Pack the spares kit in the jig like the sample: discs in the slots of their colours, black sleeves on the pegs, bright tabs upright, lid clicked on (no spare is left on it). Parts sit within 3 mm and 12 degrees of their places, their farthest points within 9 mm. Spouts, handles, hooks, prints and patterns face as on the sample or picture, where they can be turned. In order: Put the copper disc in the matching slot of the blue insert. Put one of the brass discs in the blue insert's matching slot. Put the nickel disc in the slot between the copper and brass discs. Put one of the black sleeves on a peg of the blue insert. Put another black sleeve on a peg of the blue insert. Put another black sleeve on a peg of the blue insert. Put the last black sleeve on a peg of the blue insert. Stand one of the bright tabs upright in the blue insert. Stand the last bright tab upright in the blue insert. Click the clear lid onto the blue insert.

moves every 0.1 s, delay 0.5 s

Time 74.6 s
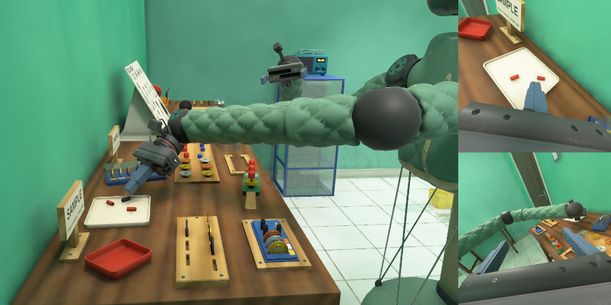C516 R541531571478507403405520523110e586604717 L445588477446558438425500566000e575533435

hold
hold
hold
hold
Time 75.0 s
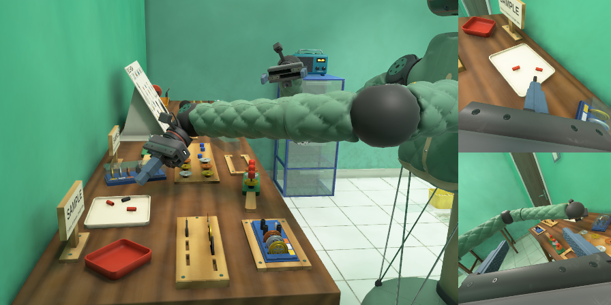C516 R541531571478507403405520523110e586604717 L450585484446557438425500566000e574532436

L501498500
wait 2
L501499500
Le496500506
hold
Re503499499 L500499498
L498501495
L495502493
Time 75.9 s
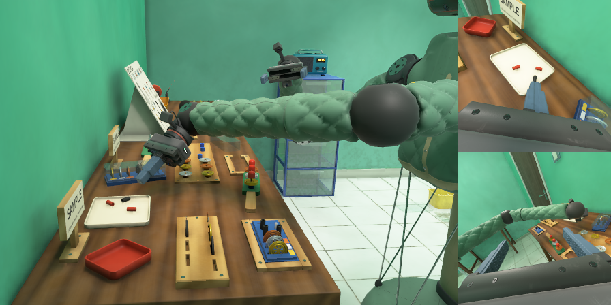C516 R541531571478507403405520523110e586604717 L450585485446558438425500566000e574532436

L493505491500499500500
L490504490
L490503489
L491503489
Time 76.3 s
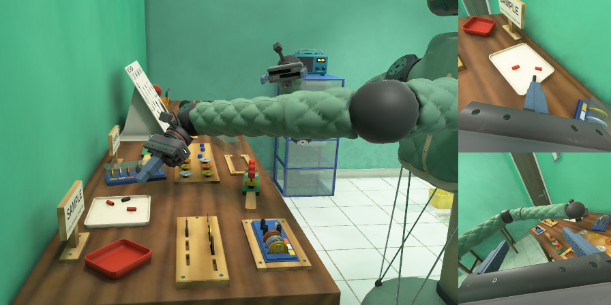C516 R541531571478507403405520523110e586604717 L449585485446557438425500566000e574530436

L492503489
L493503491
L496504495
L499504498
